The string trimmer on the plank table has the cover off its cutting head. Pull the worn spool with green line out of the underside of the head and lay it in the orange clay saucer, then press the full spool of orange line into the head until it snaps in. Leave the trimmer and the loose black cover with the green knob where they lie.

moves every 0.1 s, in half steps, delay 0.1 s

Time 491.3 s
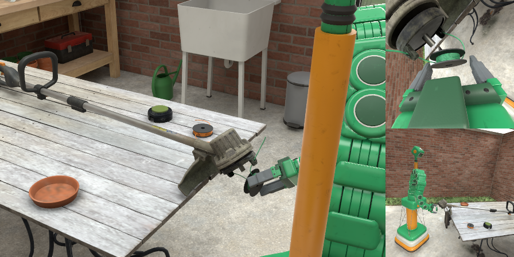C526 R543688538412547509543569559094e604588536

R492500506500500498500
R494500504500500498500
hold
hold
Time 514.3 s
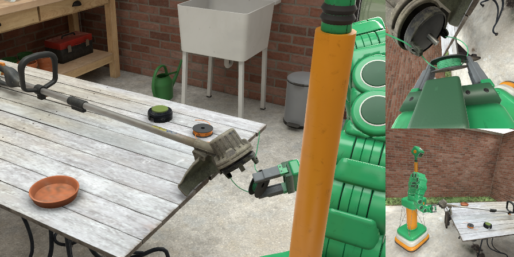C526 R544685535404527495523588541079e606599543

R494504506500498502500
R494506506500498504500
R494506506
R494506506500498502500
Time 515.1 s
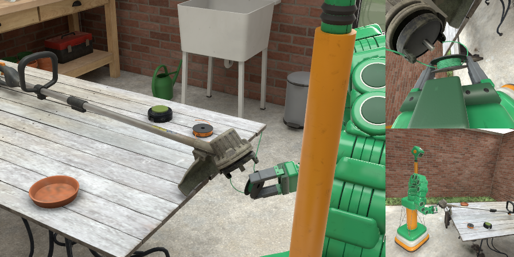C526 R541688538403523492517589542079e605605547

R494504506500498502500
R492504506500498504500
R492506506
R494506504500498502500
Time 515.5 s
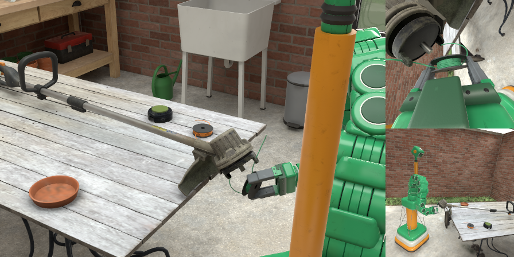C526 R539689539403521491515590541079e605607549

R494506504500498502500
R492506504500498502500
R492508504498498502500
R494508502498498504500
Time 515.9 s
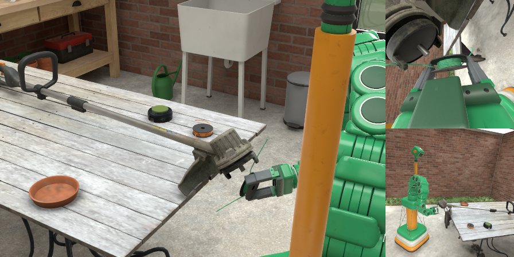C526 R538690540403519489513590541079e604609550

R494508500
R494508500500500502500
R496508500500498502500
R496508500
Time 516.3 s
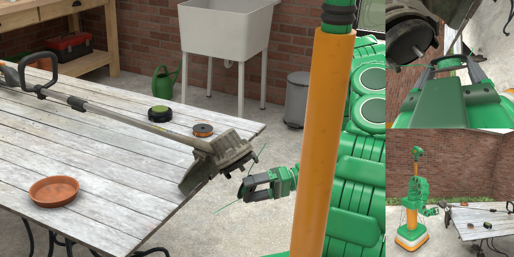C526 R536693540402517487510591541079e603613552

R496508500
R496510500
R496510500
R496510500
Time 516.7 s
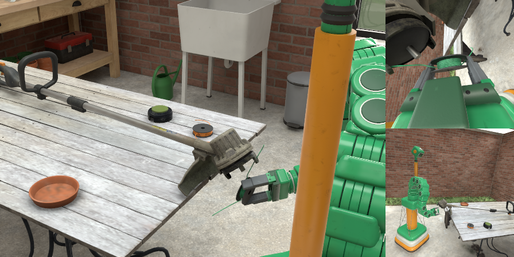C526 R535695540402517487510591541079e603616552

R498510500
R498510500
R498510500
R496510500
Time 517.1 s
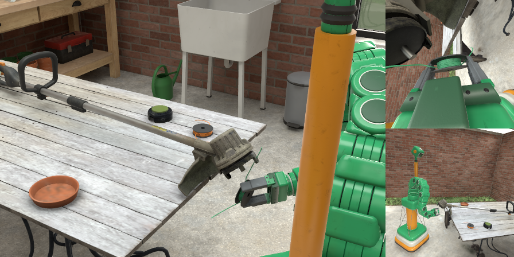C526 R535697541402517487510591541079e603617553

R496510500
R498510500
R498510500
R498510500
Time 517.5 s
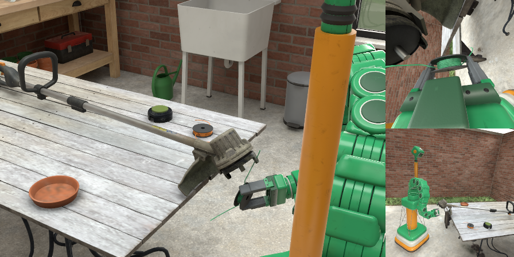C526 R534699540402517487510591541079e603620553

R498510500
R498510500
R498510500
R498510500
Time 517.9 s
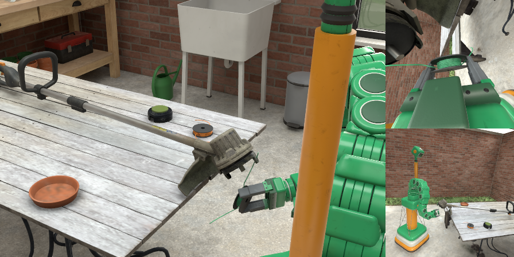C526 R534702540402517487510591541079e603623554

R498510500
R498510500
R498510500
R498510498
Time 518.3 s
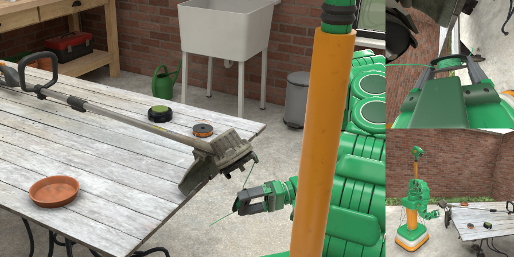C526 R533704540402517487510591541079e603625554

R500510498
R500510498
R500510498
R500510498
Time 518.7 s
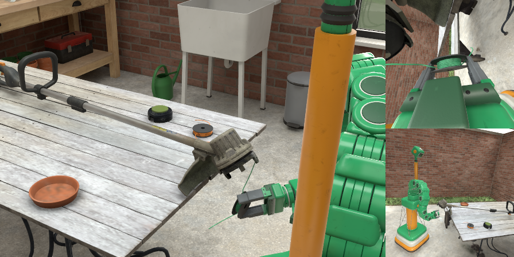C526 R533707540402517487510591541079e603627555

R500506500
R500502500
hold
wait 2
R502500498
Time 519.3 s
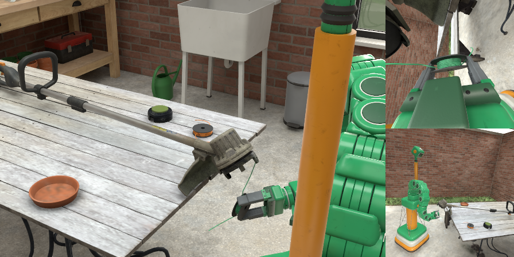C526 R533708540402517487510591541079e604629555

R508506492504492498500
R516512484510482494500
R528508470516476488500
R538500454520474484500e488454494
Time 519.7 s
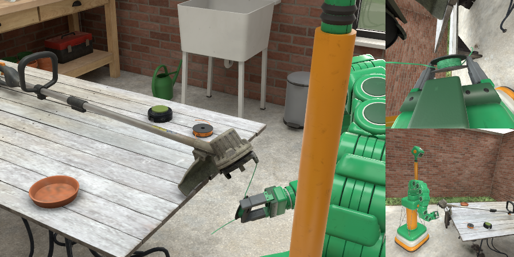C526 R536710537404521479509588547079e603628555

R548484436524470484500e486434486
R555468424528466484500e466416476
R551456424526464484500e448406470
R544448428522466486500
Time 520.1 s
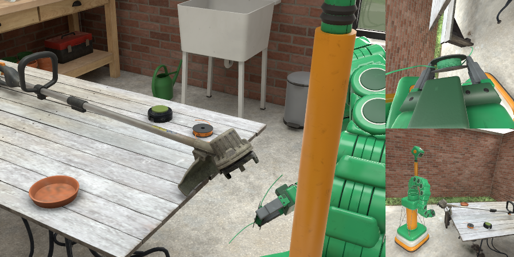C526 R547705523414538465507576565079e599614552

R536444432522468488500
R526440440522466490500
R518438446520464492500
R512438452520464494500e416422453
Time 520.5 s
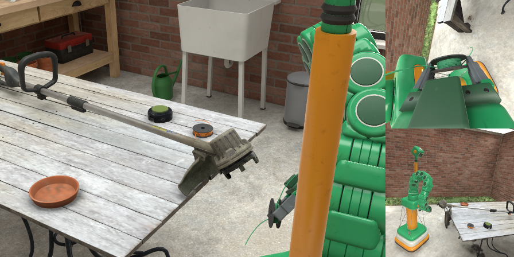C526 R554693509428553454497563578079e585594543

R502436456522462494500e410420447
R494436460522460494500e398420435
R486440462524458494500e389424425
R476442468526456494500e387426413
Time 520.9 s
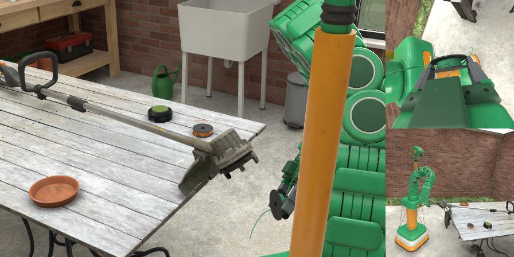C526 R553677499448567447474547584079e558571526

R468448474528454494500e389430405
R460458480528452494500e397438401
R454468488530454496500
R446478498530458496500
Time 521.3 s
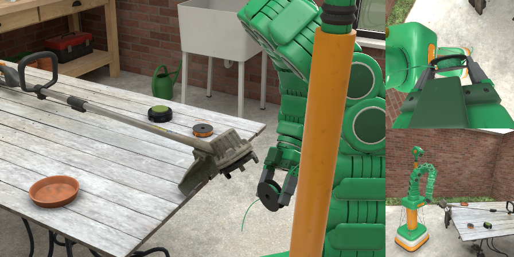C526 R546669495468579448450532580079e541560509

R440486504532460498500
R434492510532462500500
R430494514532464500500
R422496519534466500500e455476420
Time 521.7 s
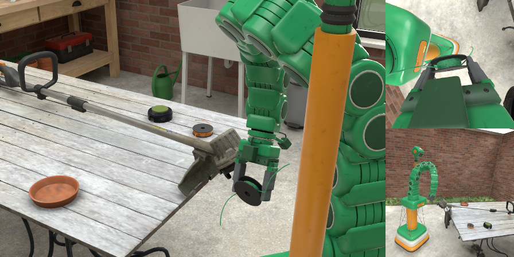C526 R533666496484591461427516567079e525552489

R414500521534466502500e463478426
R406502521536466504500e464484432
R400504523536466506500e466490434
R394504523538468506500e464494440
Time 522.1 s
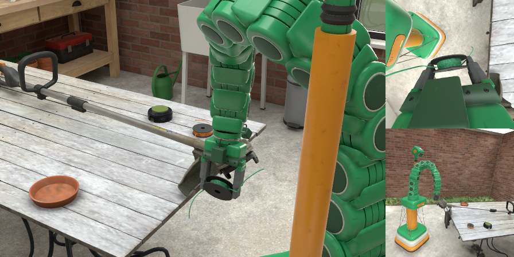C526 R513667501490598482412500547079e515548472

R384506525540466508500e462498444
R376506527542464508500e460504450
R376506529544466508500e456508458
R376506531544466508500e454514466
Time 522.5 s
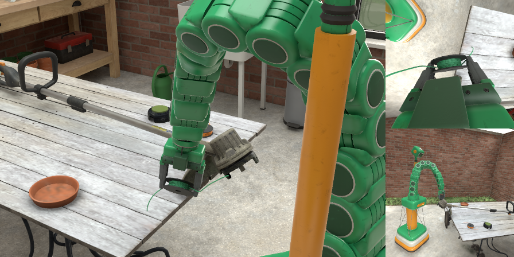C526 R487668507488599508403486519079e505548461

R376508535546464506500e448522474
R374510539546464504500e444530482
R376508541548464504500
R378510543548464504500
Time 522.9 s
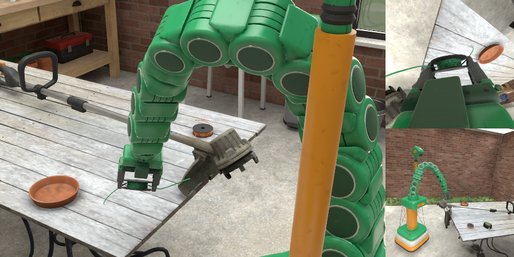C526 R460671515480592535402484486079e492555453

R378508543546464504500
R380510543544466504500
R388510541540468504500
R398508537534472506500
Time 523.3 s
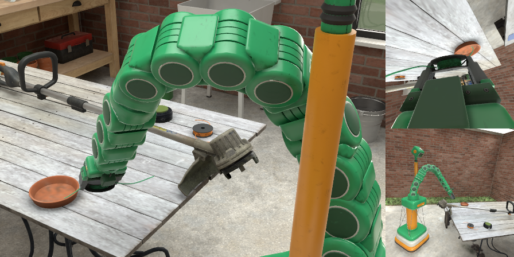C526 R430674525466575557412495453078e475569452

R412504531528476508500e466532542
R430506524522480506500
R448506518514484504500
R464502514510490504500
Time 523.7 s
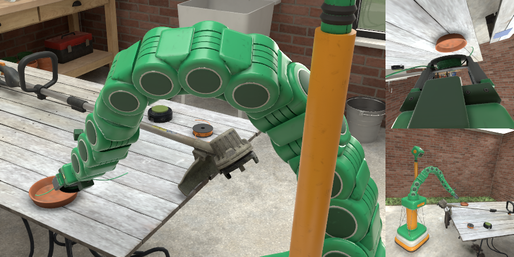C526 R413675530454564562420501440078e468576458

R484502508
R498502504502498502500
hold
hold
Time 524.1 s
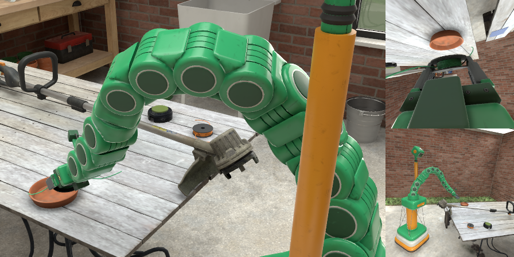C526 R411675531451561562422501438078e468577460

hold
R490500518
R478502534
R470504544
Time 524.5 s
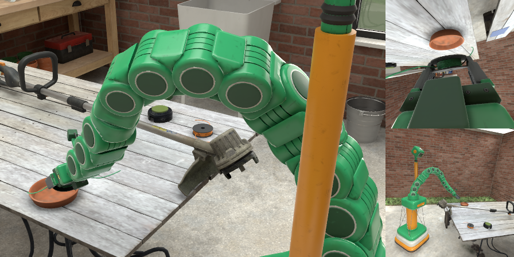C526 R409676533452562562421501438078e467578461

R470506548
R464510554
R460516558
R460528558
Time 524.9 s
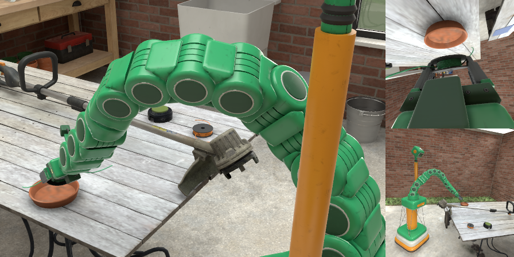C526 R402678544452562562421501438078e464583468

R462540554
R468544546
R474548536
R484548524
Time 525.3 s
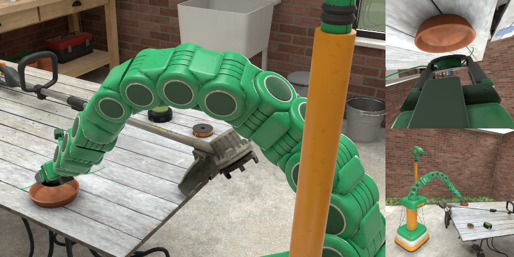C526 R395687555452562562421501438078e460592484

R490548514
R494542508
R498534506
R500530504
